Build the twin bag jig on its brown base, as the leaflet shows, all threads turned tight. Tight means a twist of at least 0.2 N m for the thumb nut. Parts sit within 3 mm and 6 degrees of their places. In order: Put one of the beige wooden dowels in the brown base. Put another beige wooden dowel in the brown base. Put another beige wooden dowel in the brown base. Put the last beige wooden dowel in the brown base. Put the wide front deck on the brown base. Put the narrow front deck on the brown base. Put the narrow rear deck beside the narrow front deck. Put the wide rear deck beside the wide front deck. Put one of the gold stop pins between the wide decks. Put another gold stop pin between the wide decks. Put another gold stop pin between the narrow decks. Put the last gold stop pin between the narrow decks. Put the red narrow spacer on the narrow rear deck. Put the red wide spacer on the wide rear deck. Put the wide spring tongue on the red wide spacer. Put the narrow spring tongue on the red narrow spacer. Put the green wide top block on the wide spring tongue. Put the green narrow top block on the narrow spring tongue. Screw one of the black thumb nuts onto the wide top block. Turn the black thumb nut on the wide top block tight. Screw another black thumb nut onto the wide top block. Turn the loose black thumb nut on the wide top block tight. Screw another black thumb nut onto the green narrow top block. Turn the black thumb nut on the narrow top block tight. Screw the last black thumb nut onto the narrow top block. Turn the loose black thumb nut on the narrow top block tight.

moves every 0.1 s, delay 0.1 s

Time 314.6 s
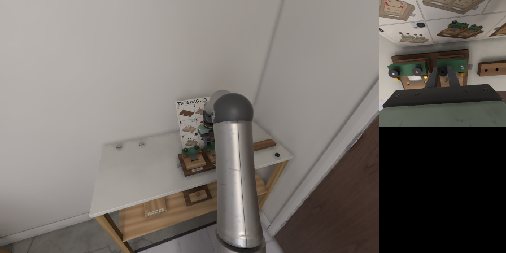C536 R525649412500600501596500529024e525548332

R500503499
R500503499
hold
hold
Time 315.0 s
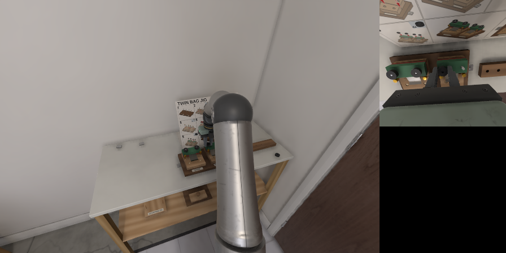C536 R525650412500600501596500529024e525549332

R500501500500523500500
R500500500500546500500
R500500500500554500500
R500500500500555500500
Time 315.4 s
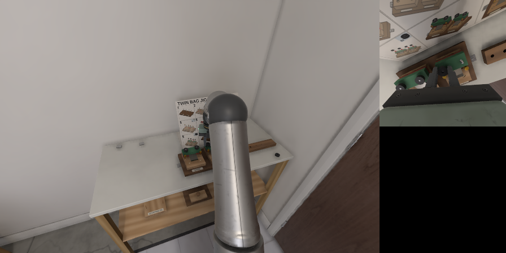C536 R526650412500600501593500464024e520549332

R500500500500554500500
R500500500500554500500
R500500500500554500500
R500500500501554500500e481504500
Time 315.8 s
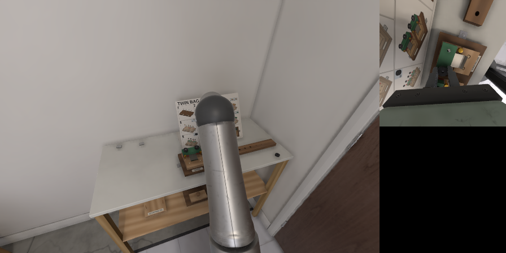C536 R526650412501600500545500411024e513550333

R500500500501554500500
R500500500501554500500
R500500500501554500500
R500500500501555500500
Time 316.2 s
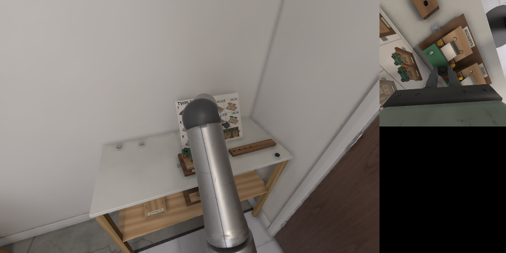C536 R526650412501600500463501407024e505553333

R500500501501554500500
R500500501501554500500
R500500501501554500500
R500500501501550500500
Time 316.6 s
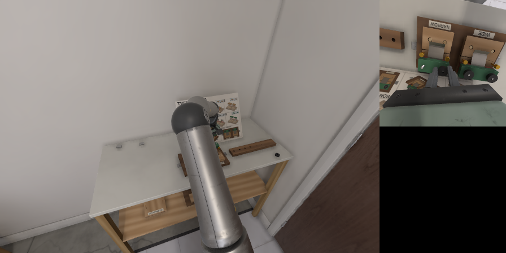C536 R526650412500600500403500475024e498556334

R500500501501531500500
hold
R500500501501501500500
hold
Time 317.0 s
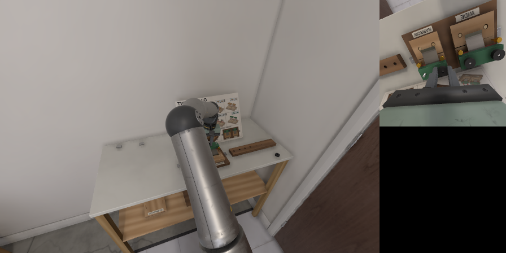C536 R526650412500600500400500493024e496557334

R500500501500500500511
hold
hold
hold
R500500500500495500500
